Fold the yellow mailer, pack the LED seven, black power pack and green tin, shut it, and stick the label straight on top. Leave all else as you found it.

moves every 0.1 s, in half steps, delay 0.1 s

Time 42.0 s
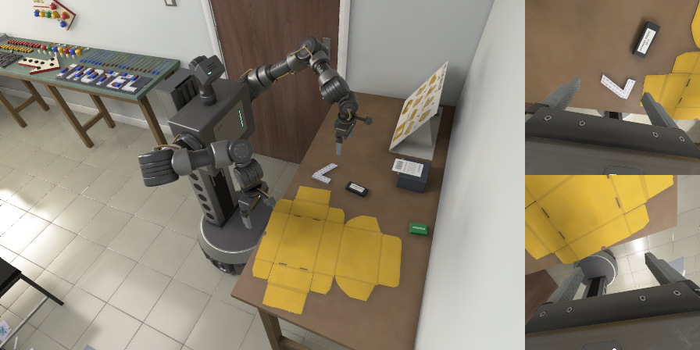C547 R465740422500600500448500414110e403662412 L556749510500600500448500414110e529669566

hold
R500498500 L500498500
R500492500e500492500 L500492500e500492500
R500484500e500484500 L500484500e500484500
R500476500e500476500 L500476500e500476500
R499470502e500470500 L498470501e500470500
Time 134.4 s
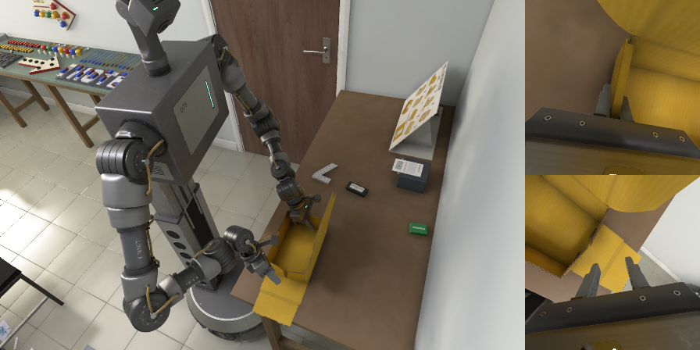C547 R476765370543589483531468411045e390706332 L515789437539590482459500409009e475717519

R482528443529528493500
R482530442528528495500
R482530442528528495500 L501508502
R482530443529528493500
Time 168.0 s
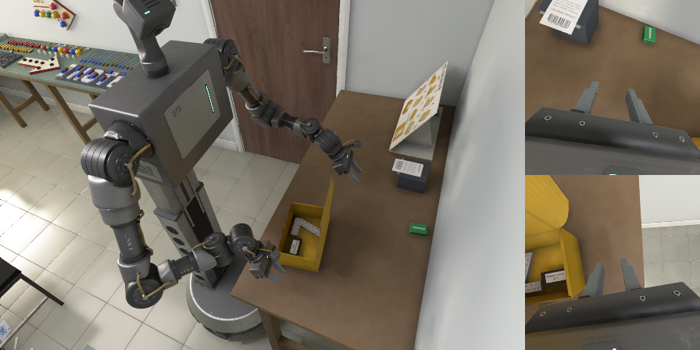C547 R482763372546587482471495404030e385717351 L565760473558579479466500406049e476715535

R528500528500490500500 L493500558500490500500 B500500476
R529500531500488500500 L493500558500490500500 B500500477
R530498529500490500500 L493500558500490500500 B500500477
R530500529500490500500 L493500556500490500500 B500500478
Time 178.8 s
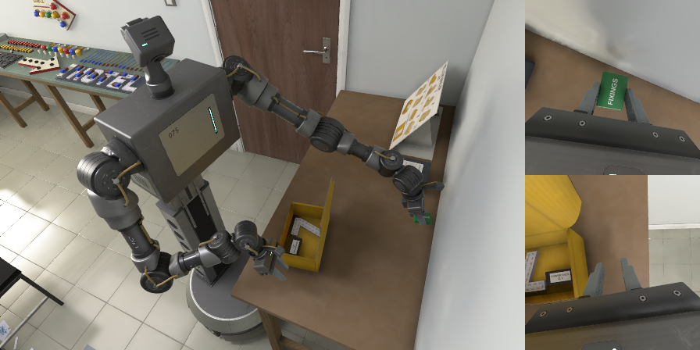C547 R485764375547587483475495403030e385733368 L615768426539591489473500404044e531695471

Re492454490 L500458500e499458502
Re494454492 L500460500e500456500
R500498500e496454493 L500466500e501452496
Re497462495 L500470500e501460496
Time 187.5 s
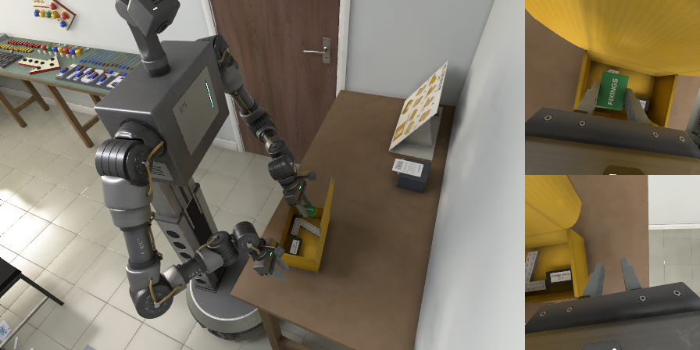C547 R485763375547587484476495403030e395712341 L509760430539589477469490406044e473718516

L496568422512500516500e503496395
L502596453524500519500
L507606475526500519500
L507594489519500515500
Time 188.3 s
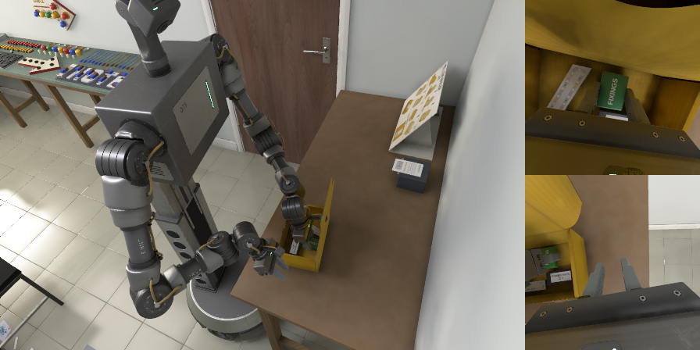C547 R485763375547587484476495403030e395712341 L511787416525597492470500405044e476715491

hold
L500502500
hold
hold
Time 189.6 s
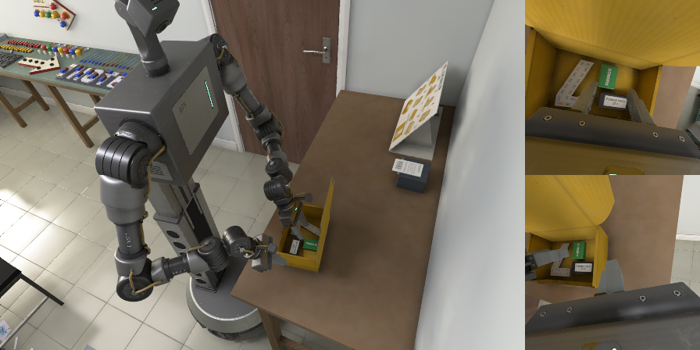C547 R485760385562578506494512401000e378716357 L504767419538588473468485406054e480715511

R500472579482496468500e462516618 L491472558485534508460e432522575
R499474574481496470500 L496476563485536508471e440514563
R500484548486498482500 L499484564488534507500
R503494519494500492500 L501486558491530504500
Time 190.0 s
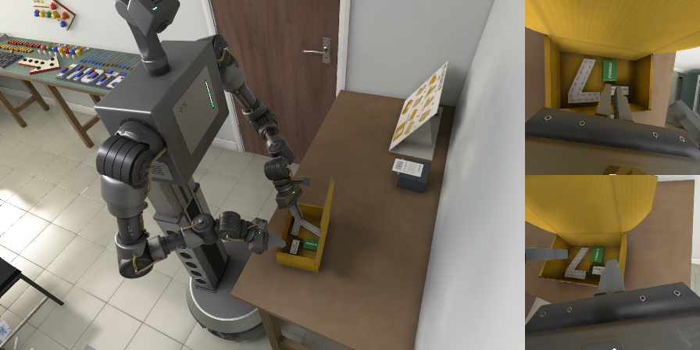C547 R486754402578563501500501400000e370719380 L502760430526585454449471419000e470718529

L502488548494516490500e477492562
L499490535498502475500e435504559
L494490530501494467500e409510552
L494488530501492467500e409508540
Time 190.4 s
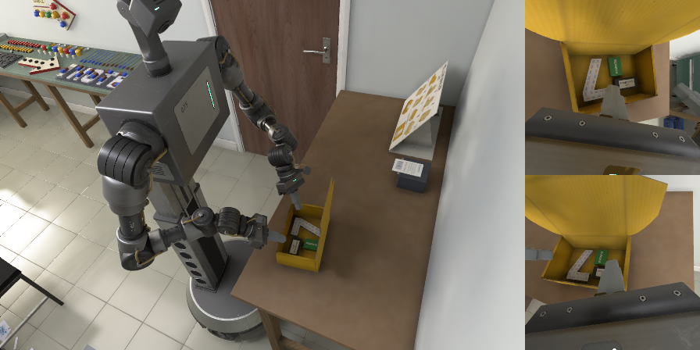C547 R487754403579562500500500400000e370719381 L502758438527581448440472425000e466717538

L498490532501492467500e411508524
L501492533501492465500e405508508
L502494538502490461500e405508498
L502492540503488459500e412506495
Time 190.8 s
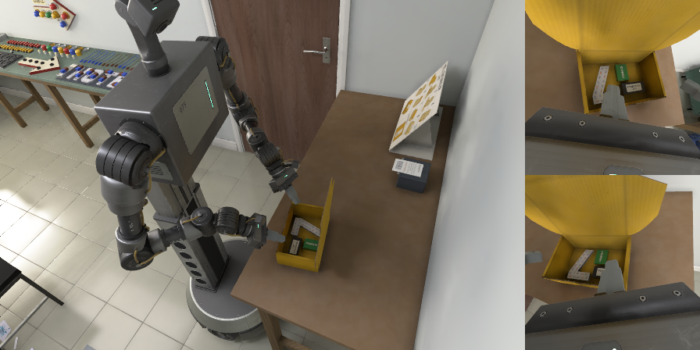C547 R486754403579562500500500400000e370719381 L501755445548572450438487422000e445718544

R498500499 L498492537503490464500e431504496
L498496522502492478500e458502495
hold
hold
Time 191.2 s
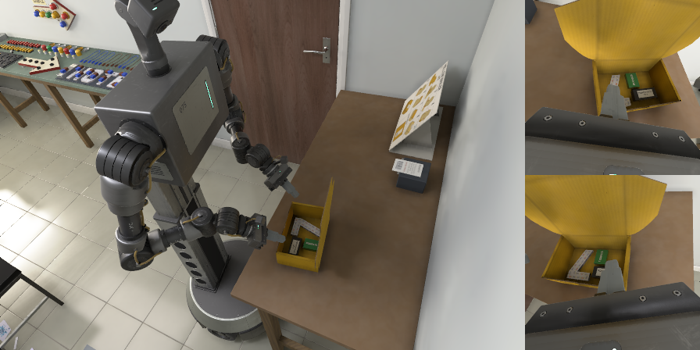C547 R486754403579561500500500400000e370719381 L501754450564562454441500419000e436719543

hold
R522462502502492492500 L509488475494502490500
R543424503504484485500 L519476451486504482500
R559400503504478478500 L525470436481506476500
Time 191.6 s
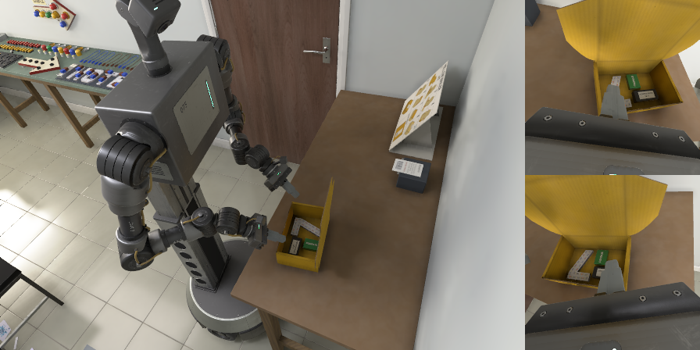C547 R487752403580561501501500400000e371720380 L502754449565560453441500419000e436719543

R561402504503476480500 L528470433481506478500
R561402506503476480500 L528470435481506478500
R561400506504476478500 L527468437481506476500
R559402505504478478500 L525470438481506476500
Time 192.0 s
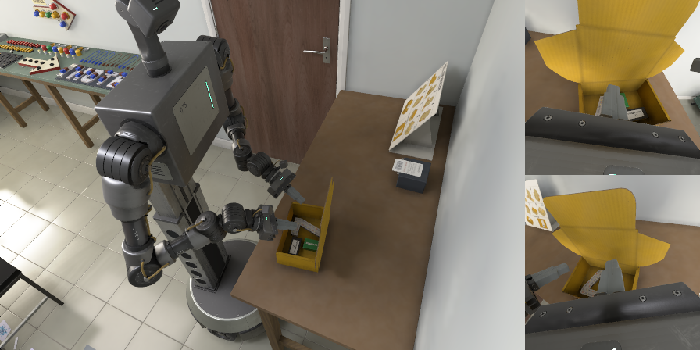C547 R499733404586549515516501401000e381720366 L507748437571544444438499421000e439721536

R561404506503478480500 L525470436481508476500
R570418510504482485500 L529470437483508479500
R583440516502486492500 L534472443483506479500
R593474525499492502500 L539478456488504484500
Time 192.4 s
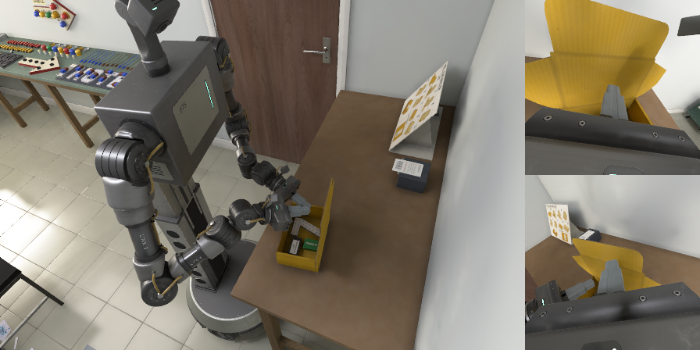C547 R510715405589537528530500405000e399717350 L512742425573525437435500424000e443723529

R596504528495496509500 L543486470492502490500
R594534529494498515500 L540490484495500495500
R582548526493500517500 L530494489
R539536517493500517500 L516498496498498499500
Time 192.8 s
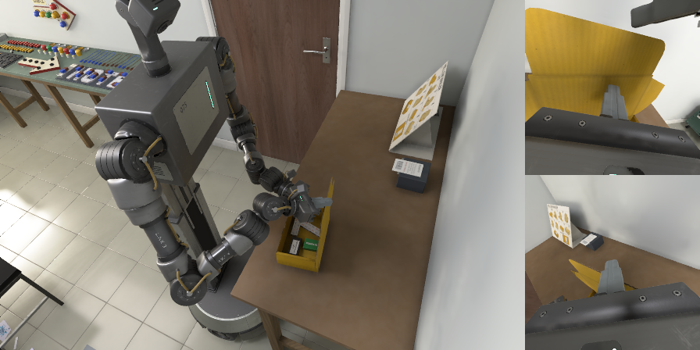C547 R529714410586542530533500406000e421714350 L520738417574515434434500425000e449723522

R489516510496500514500 L509500498500496500500
R437500510 L502504501499492498500
R409502515499500502500 L500506500497488497500
R406518518 L500508500496484493500e480504468
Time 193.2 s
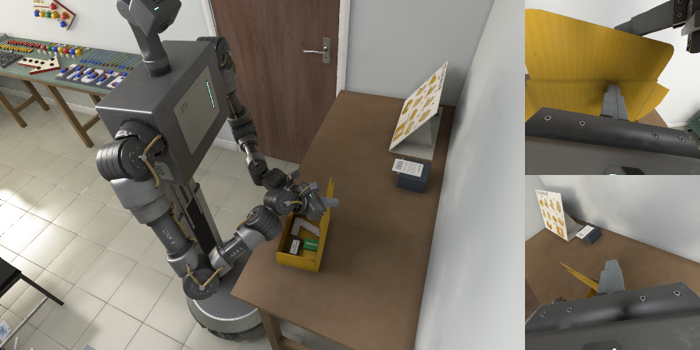C547 R528719413582550529533500406000e422715353 L522739417576513437436500423000e448724519

R421534518 L504510499494482490500
R434548505500504500500 L506512500492482490500
R441552488501508498500 L506514502492484490500
R452554479500506500500 L502520501497486495500
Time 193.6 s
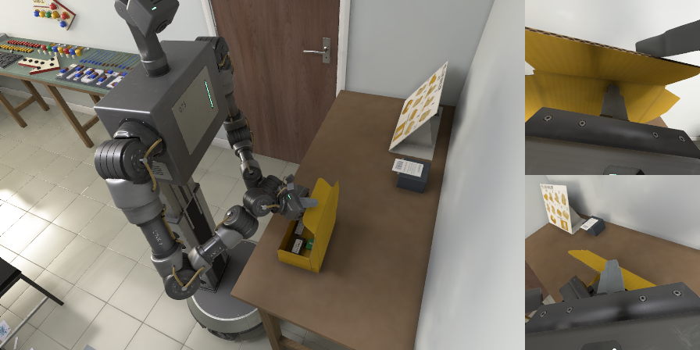C547 R513725416582549528532500405000e405719358 L522740417583504445445500416000e444724512

R463552476e450496487 L502524501503488505500
R480550476497502505500e475492479 L502534499508492515500
R489546478496500507500e486494482 L502544499513498522500
R498542483496500507500e495496488 L500550500516504527500
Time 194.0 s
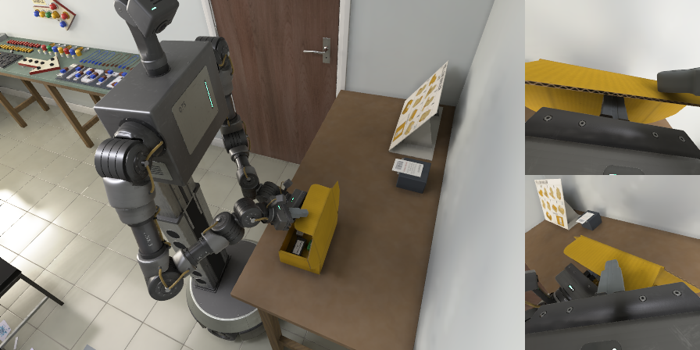C547 R507733412583550526530500405000e398719355 L522745417587509451451500413000e441724508

R501536488498500506500e500496492 L497548503518508532500
R502522494e503498495 L497530503513506522500
R501506496e503498497
R500474494501500498500 L501496498500502500500
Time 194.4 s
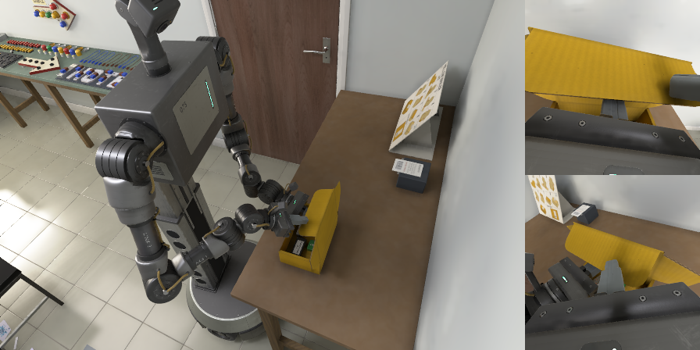C547 R507738410581552526530500405000e398718353 L521753417582527450448500415000e442724510

R502440486502500494500 L501486498497504495500
R518422470503502488500 L496484501497510495500
R529422454504502485500 L492482508499514498500
R502448432504500486500 L489480543503518505500
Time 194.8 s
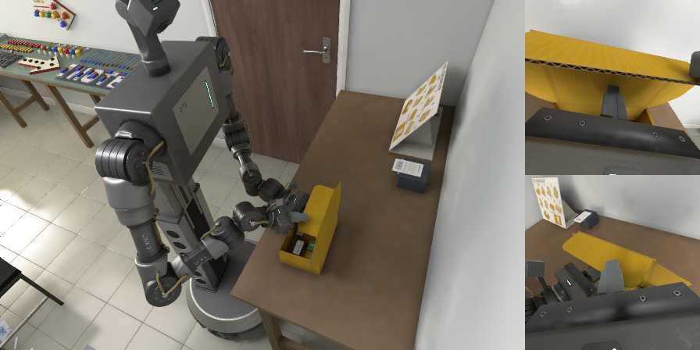C547 R509727406584548526530500404000e400716348 L521750417580525446444500417000e444724514

R460482417502500492500 L487476579506522508500
R433520416502500494500 L486474606508522510500
R430548428501502496540 L483474611508520508500e536458650
R449578443501504496540 L485474612508518508500
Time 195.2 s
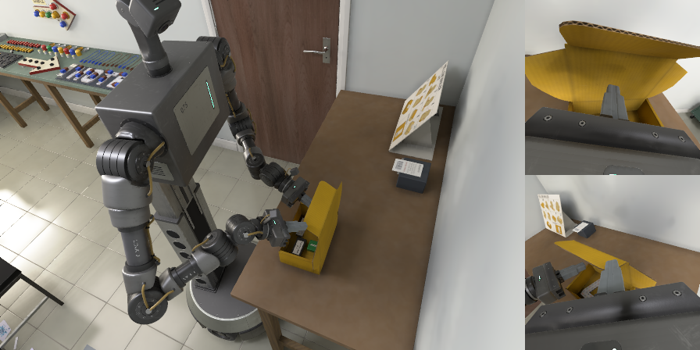C547 R503724393586543527529500404000e391708336 L519746430572530438435500424000e447722533

R472594457501506496540 L490478609508518508540
R490570475501506498540 L510478604508518508540
R497534489500504500532 L526478596508518508540
L527484563505512505540
